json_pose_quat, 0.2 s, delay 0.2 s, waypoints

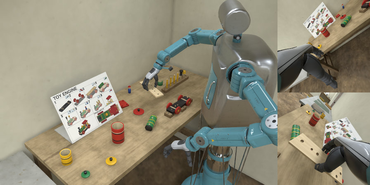R 456 -277 163, 0 0 -100, 81 58 0, 50, tips 15 14 124, 22 79 126, 4 79 125. L 285 376 175, 1 0 -100, -89 45 -1, 96, tips 15 12 123, 21 -106 124, 4 -106 125. Base. Camera 368 1275 1092, 9 -84 -53, -99 -10 -1
{"right": {"position": [0.456, -0.277, 0.163], "rotation": [0.000, 0.457, 0.889, -0.002], "gripper": 0.050, "thumb": [0.015, 0.014, 0.124], "index": [0.022, 0.079, 0.126], "middle": [0.004, 0.079, 0.125]}, "left": {"position": [0.285, 0.376, 0.175], "rotation": [0.002, -0.523, 0.852, -0.002], "gripper": 0.096, "thumb": [0.015, 0.012, 0.123], "index": [0.021, -0.106, 0.124], "middle": [0.004, -0.106, 0.125]}, "base": [0.000, 0.000, 0.000]}

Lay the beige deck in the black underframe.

{"right": {"position": [0.427, -0.272, 0.159], "rotation": [0.000, 0.586, 0.810, -0.002], "gripper": 0.035, "thumb": [0.017, 0.041, 0.119], "index": [0.021, 0.060, 0.122], "middle": [0.004, 0.069, 0.123]}, "left": {"position": [0.285, 0.375, 0.175], "rotation": [0.001, -0.527, 0.850, -0.001]}}
